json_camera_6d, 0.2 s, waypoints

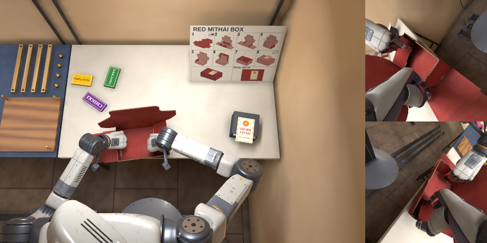R -85 118 1345, 37 13 92, -93 11 35, 30, tips 20 19 125, 13 85 121, 7 45 63, -10 42 56, -22 41 51. L -300 88 1383, -22 -11 97, -97 -6 -23, 0, tips 16 -40 124, 17 -52 125, 7 -45 63, -10 -43 56, -22 -42 51. Base. Camera 2188, 0 -29 -96
{"right": {"position": [-0.085, 0.118, 1.345], "rotation": [0.059, 0.984, -0.166, -0.929, 0.115, 0.352], "gripper": 0.030, "thumb": [0.020, 0.019, 0.125], "index": [0.013, 0.085, 0.121], "middle": [0.007, 0.045, 0.063], "ring": [-0.010, 0.042, 0.056], "little": [-0.022, 0.041, 0.051]}, "left": {"position": [-0.300, 0.088, 1.383], "rotation": [-0.083, 0.992, 0.096, -0.971, -0.059, -0.231], "gripper": 0.000, "thumb": [0.016, -0.040, 0.124], "index": [0.017, -0.052, 0.125], "middle": [0.007, -0.045, 0.063], "ring": [-0.010, -0.043, 0.056], "little": [-0.022, -0.042, 0.051]}, "base": [0.000, 0.000, 0.000]}

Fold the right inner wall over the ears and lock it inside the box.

{"right": {"position": [-0.074, 0.116, 1.357], "rotation": [0.024, 0.985, -0.171, -0.917, 0.090, 0.388], "gripper": 0.015, "thumb": [0.016, 0.018, 0.124], "index": [0.015, 0.076, 0.125], "middle": [0.007, 0.044, 0.072], "ring": [-0.010, 0.041, 0.061], "little": [-0.021, 0.040, 0.057]}, "left": {"position": [-0.300, 0.091, 1.391], "rotation": [-0.088, 0.993, 0.074, -0.969, -0.068, -0.236], "gripper": 0.000, "thumb": [0.018, -0.078, 0.101], "index": [0.025, -0.015, 0.099], "middle": [0.007, -0.045, 0.063], "ring": [-0.010, -0.044, 0.056], "little": [-0.022, -0.042, 0.051]}, "base": [0.000, 0.000, 0.000]}
